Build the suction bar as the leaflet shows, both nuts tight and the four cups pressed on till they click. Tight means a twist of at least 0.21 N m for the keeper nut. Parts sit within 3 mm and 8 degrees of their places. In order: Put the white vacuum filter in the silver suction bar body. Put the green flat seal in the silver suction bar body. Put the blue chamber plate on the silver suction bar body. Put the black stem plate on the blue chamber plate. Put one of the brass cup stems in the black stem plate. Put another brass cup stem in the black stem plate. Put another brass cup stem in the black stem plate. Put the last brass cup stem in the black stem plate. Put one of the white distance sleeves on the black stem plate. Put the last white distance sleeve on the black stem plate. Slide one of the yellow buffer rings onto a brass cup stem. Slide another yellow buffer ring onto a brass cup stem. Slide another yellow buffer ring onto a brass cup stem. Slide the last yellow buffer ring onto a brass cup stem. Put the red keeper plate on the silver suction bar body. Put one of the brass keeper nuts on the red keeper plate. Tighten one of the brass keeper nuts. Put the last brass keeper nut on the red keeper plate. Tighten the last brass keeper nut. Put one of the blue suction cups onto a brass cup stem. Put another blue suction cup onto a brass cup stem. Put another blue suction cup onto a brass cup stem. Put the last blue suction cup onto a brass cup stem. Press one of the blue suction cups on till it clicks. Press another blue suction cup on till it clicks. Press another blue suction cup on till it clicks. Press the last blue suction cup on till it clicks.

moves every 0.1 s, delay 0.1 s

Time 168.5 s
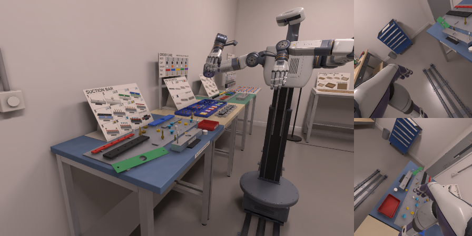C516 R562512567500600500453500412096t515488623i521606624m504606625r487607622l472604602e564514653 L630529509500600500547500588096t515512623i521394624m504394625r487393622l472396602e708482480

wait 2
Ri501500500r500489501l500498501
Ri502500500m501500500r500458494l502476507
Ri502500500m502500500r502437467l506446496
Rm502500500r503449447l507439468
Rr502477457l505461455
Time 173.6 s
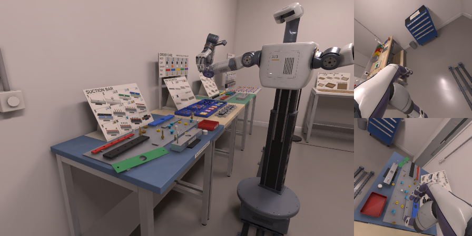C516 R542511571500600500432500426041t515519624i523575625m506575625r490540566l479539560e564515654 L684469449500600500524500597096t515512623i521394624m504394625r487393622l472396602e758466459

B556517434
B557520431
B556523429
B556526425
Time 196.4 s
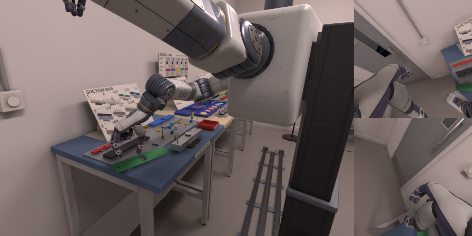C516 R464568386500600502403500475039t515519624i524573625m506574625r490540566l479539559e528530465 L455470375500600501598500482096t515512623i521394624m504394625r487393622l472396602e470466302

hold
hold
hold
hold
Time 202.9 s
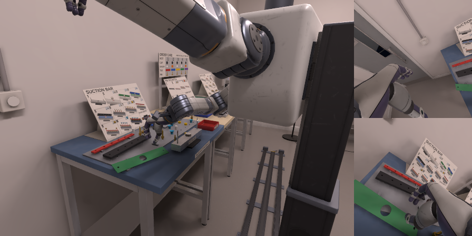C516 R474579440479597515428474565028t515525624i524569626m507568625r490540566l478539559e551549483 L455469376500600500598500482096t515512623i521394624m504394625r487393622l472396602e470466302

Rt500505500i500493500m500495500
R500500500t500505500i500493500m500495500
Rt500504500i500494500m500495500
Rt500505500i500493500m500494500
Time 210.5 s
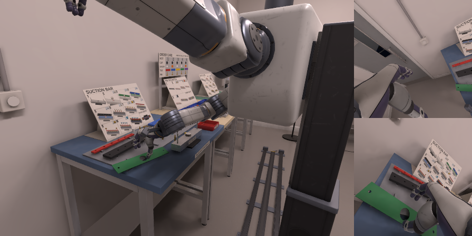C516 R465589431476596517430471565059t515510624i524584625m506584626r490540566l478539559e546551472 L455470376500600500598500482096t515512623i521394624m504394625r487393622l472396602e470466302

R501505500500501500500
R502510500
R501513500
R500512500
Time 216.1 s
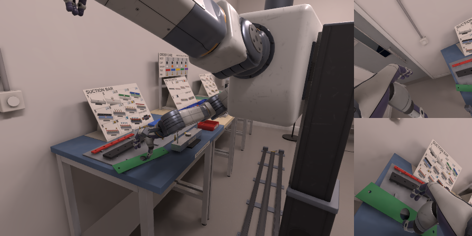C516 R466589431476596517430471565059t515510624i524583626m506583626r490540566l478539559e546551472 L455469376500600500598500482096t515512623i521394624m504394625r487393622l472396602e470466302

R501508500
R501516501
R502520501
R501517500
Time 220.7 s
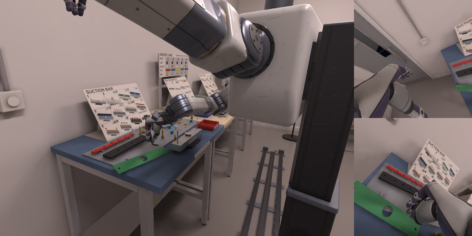C516 R473579438480597514426475563002t515536624i524552626m506554625r490540566l478539559e550549483 L455469376500600500598500482096t515512623i521394624m504394625r487393622l472396602e470466302

R481512485496502494500t500479500i500523500m500523500e482495481
R479524483496502493500i500513499e480492481
R485528487e487496486
R493524494m500501500e497502492
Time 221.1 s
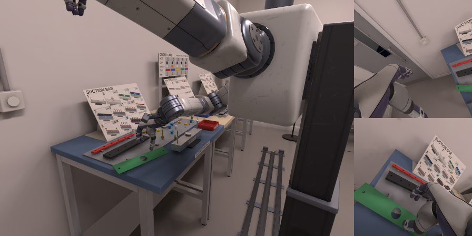C516 R467583433488599511426484565059t515510624i524583626m507584626r490540566l478539559e544547476 L455469376500600500598500482096t515512623i521394624m504394625r487393622l472396602e470466302

R499514499
hold
R501500501
hold
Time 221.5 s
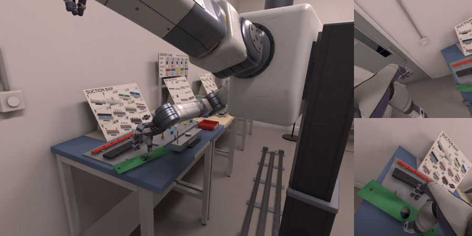C516 R465589431489599510426485566062t515508624i524586625m507585626r490540566l478539559e544547474 L455469376500600500598500482096t515512623i521394624m504394625r487393622l472396602e470466302

hold
R500506500
R500513500
R500516500
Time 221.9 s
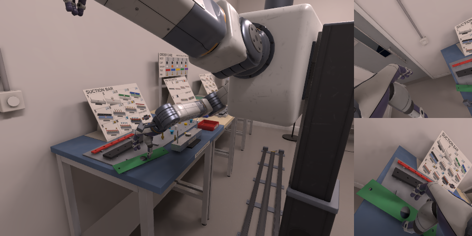C516 R465590431489599510426485566062t515508624i524586625m507585626r490540566l478539559e544548474 L455470376500600500598500482096t515512623i521394624m504394625r487393622l472396602e470466302

R499514500
R498509502500501500500
R495504504
R494500506
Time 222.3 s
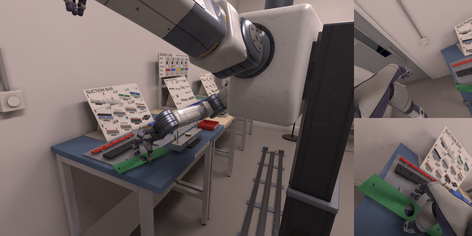C516 R465596432489599510426485566062t515508624i524586625m507585626r490540566l478539559e545550473 L455470376500600500598500482096t515512623i521394624m504394625r487393622l472396602e470466302

R493499507
R493499507
R493498506
R494498505
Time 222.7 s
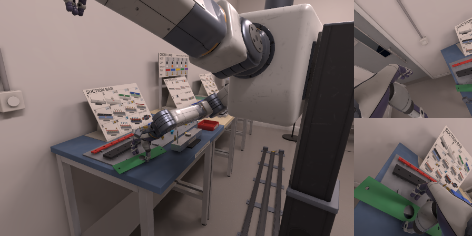C516 R462596434489599510427485566062t515508624i524586625m507585626r490540566l478539559e544549473 L455469376500600500598500482096t515512623i521394624m504394625r487393622l472396602e470466302

R494498505
R495499504t500501500
hold
hold
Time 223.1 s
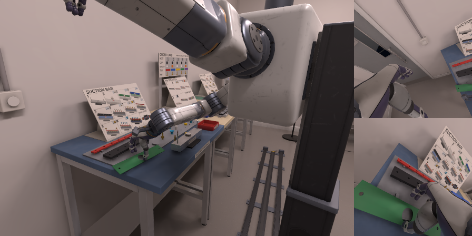C516 R460595436489599510427485566063t515507624i524586625m507585626r490540566l478539559e544548473 L455469376500600500598500482096t515512623i521394624m504394625r487393622l472396602e470466302

Rt500502500
hold
R501500500500499500500
R502500496500495500500t500502500e501497507
R503500493500491500500t500502500
R503501491500490500500t500501500
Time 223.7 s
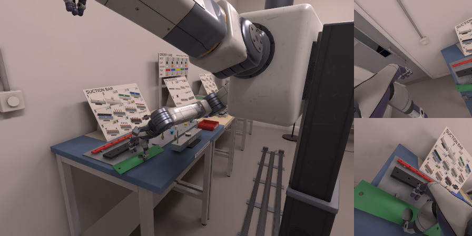C516 R460595436489599510425485564062t515509624i524586625m507585626r490540566l478539559e544548474 L455470376500600500598500482096t515512623i521394624m504394625r487393622l472396602e470466302

R503503493499491500500t500499500
R502503495t500499500
hold
hold
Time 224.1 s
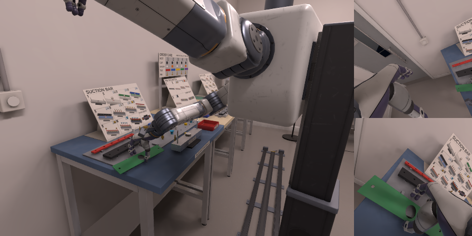C516 R461595433488599508418485555062t515509624i524586625m507585626r490540566l478539559e545547477 L455469376500600500598500482096t515512623i521394624m504394625r487393622l472396602e470466302

R500500500
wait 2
R500501500
R500502500
R500503500
R500503500
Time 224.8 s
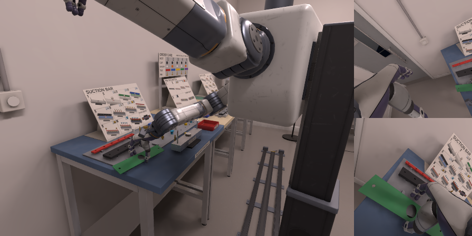C516 R461596433488599508418486555062t515509624i524586625m507585626r490540566l478539559e545548477 L455469376500600500598500482096t515512623i521394624m504394625r487393622l472396602e470466302

R500503500
R500500500
hold
hold
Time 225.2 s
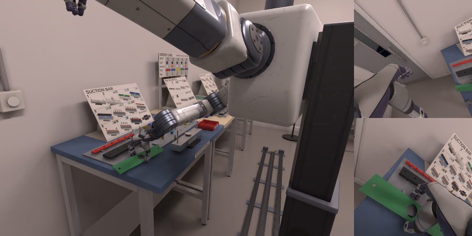C516 R462596432488599507418486555062t515509624i524586625m507585626r490540566l478539559e545548476 L455469376500600500598500482096t515512623i521394624m504394625r487393622l472396602e470466302

hold
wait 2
R498500502
R496500503
R495500504
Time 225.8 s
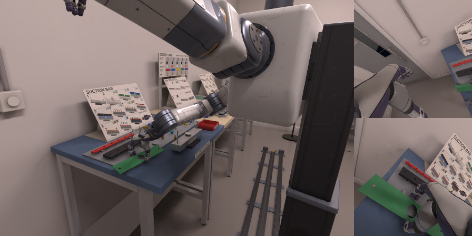C516 R461596433488599508418486555062t515508624i524586625m507585626r490540566l478539559e545548476 L455469376500600500598500482096t515512623i521394624m504394625r487393622l472396602e470466302

R495500503
R494500504
R495500504
R496500503t501503500
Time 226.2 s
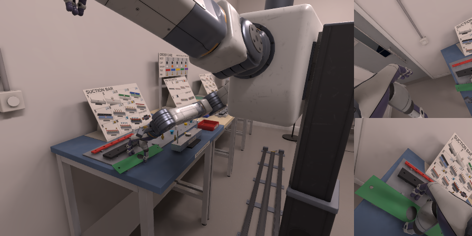C516 R459596434488599508418486555064t515506624i524586625m507585626r490540566l478539559e545547476 L455469376500600500598500482096t515512623i521394624m504394625r487393622l472396602e470466302

hold
Rt500505500
Rt500506500
R500501500
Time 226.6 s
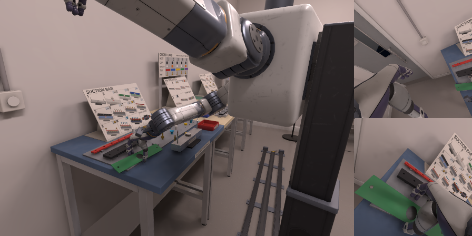C516 R458596435488599508418486555064t515506624i524586625m507585626r490540566l478539559e544547476 L455469376500600500598500482096t515512623i521394624m504394625r487393622l472396602e470466302

Rt501506501
R499500500500500499500
R498500501497499498500
R497499502495499497500t501505500
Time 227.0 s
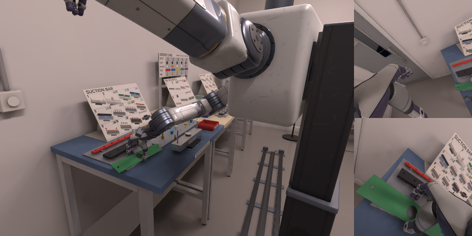C516 R459596434489599507418487555063t515507625i524586625m507585626r490540566l478539559e544547476 L455469376500600500598500482096t515512623i521394624m504394625r487393622l472396602e470466302

R498499502495499496500
R498498502495499496500t500505500
R498499501495499496500t500503500e497493505
R498499501496500497500
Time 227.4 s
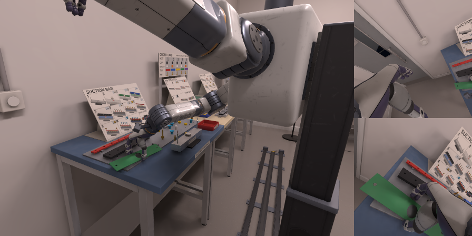C516 R458596435494600500416495555059t515511625i524586625m507585626r490540566l478539559e544546477 L455470376500600500598500482096t515512623i521394624m504394625r487393622l472396602e470466302

R499499501t500501500
hold
Rt500499500
hold
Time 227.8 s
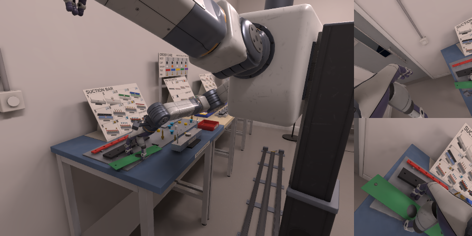C516 R458595435496600497416498555059t515511625i524586625m507585626r490540566l478539559e543545478 L455469376500600500598500482096t515512623i521394624m504394625r487393622l472396602e470466302

hold
R503501501499503499500t500498500
R506501501498505499500t500504500i500494500m500495500
R505501501498504499500
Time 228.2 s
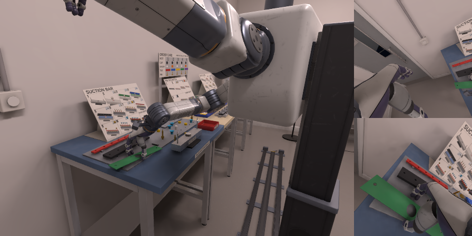C516 R458596435497600497418499557060t515510625i524585625m507585626r490540566l478539559e543545478 L455470376500600500598500482096t515512623i521394624m504394625r487393622l472396602e470466302

Rm500495500
Rt500504500i500495500m500495500
Rt500504500i500495500m500495500
Ri500495500m500495500
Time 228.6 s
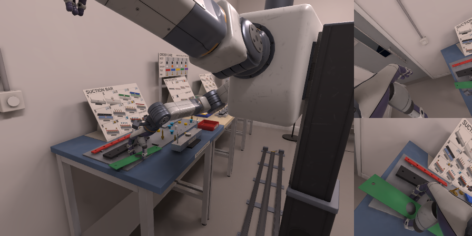C516 R459596435497600495419500559049t515515625i524578625m507579625r490540566l478539559e544545478 L455469376500600500598500482096t515512623i521394624m504394625r487393622l472396602e470466302

Rt500501500i499500500m500499500
Rt501513498i499495499m500494498r500500499l500500499
Rt502526494i499489498m499489497r500500497l501500497
Rt502533491i499484497m499484495
Rr500500497
Rt502533490i498482496m500483495r500500497l501500498
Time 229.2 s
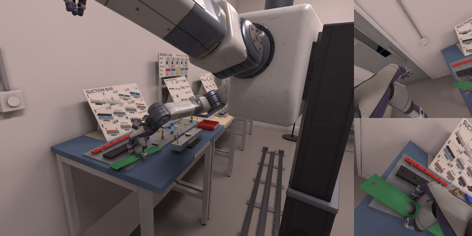C516 R459596435497600495419500559044t515518624i524577625m506577625r490540563l479539557e544545478 L455470376500600500598500482096t515512623i521394624m504394625r487393622l472396602e470466302

Rr500500497l500500498
Rr500500497l500500498
Rr500500497l500500498
hold
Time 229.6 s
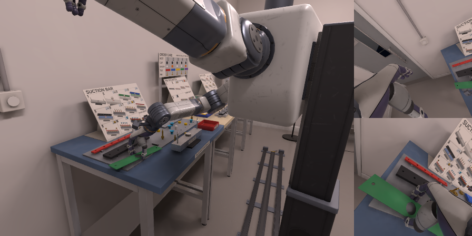C516 R459596435497600495419500559044t515518624i524577625m507577625r491540560l479539554e544545478 L455469376500600500598500482096t515512623i521394624m504394625r487393622l472396602e470466302

R501493500r500501498l500501498e496492506
R502482501e494486510
R509472508e500485519
R522469518500499500500t503532491r499501499l500501499
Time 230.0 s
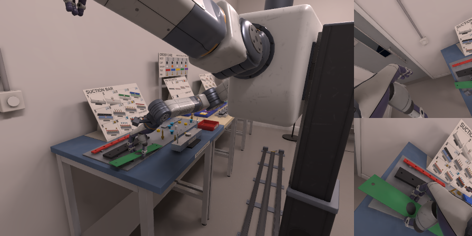C516 R460591436497600496419500559044t515518624i524577625m507577625r491541558l479540552e543543480 L455470376500600500598500482096t515512623i521394624m504394625r487393622l472396602e470466302

R534470528501497499500
R540472532501497499500
R540474532501497499500r500501499l500501499e532489539
R540474532501497499500e534486538
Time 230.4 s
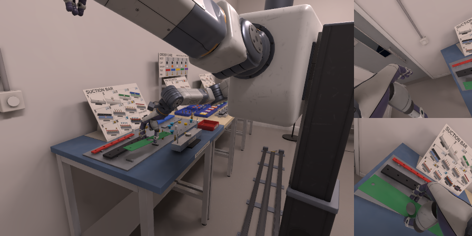C516 R473579447497600497417500556044t515518624i524577625m507577625r490541557l478541551e551539493 L455469376500600500598500482096t515512623i521394624m504394625r487393622l472396602e470466302

R540474532501497498500e536485536
R541474532e538485533
R541474533501498499500e540483531
R541474533501497499500e543481529
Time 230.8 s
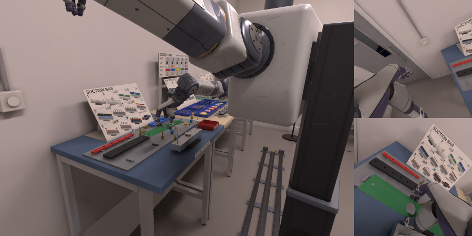C516 R489569460498600498415500553044t515518624i524577625m507577625r490542556l478542551e565534508 L455470376500600500598500482096t515512623i521394624m504394625r487393622l472396602e470466302

R541474533501497499500e546480526
R541474533501497499500e549478523
R539480531500497498500e552478520
R538487530500497498500
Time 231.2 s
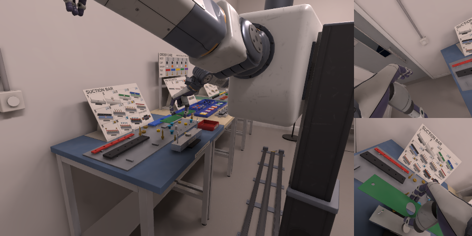C516 R505559474499600499413500550044t515518624i524577625m507577625r490542556l478542551e583526519 L455470376500600500598500482096t515512623i521394624m504394625r487393622l472396602e470466302

R530503524501498499500
R518524514
R506537505
R500536501
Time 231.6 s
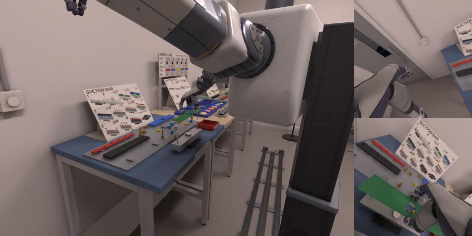C516 R516563482500600500412500547044t515518624i524577625m507577625r490542556l478542551e601522523 L455469376500600500598500482096t515512623i521394624m504394625r487393622l472396602e470466302

R499526500
R500513499
hold
Rt504533490m499483495r500501500
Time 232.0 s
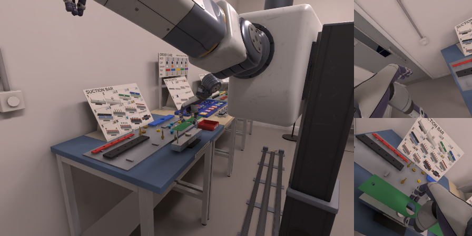C516 R515572482501600500412501548044t515518624i524577625m507577625r490542556l478542551e604526521 L455470376500600500598500482096t515512623i521394624m504394625r487393622l472396602e470466302

R500500500
hold
R499502501
R499504501500501501500
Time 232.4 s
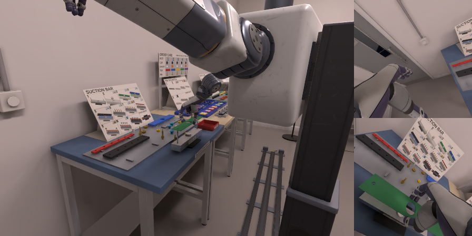C516 R515572482500600500412500548044t516518624i524577625m507577625r490543556l478542551e604526521 L455470376500600500598500482096t515512623i521394624m504394625r487393622l472396602e470466302

R499505501
R500505501
R500505501
R500506500
